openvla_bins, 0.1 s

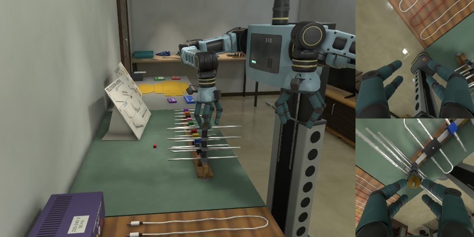R 113 15 1064, 8 96 27, 64 -26 73, 29, tips 19 -23 131, 19 22 131, -19 23 131, -19 -22 131. L 327 2 791, 3 94 33, -82 -16 55, 50, tips 19 33 131, 19 -33 131, -19 -33 131, -19 33 131. Base. Camera 579, -1 -94 -33

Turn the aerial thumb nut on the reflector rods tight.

128 127 131 127 87 114 66 128 128 128 128 128 128 128 128 128 128 128 128 128 128 128 128 128 128 114 128 128 128 128 128 128 128 128 128 128 128 128 128 128 128
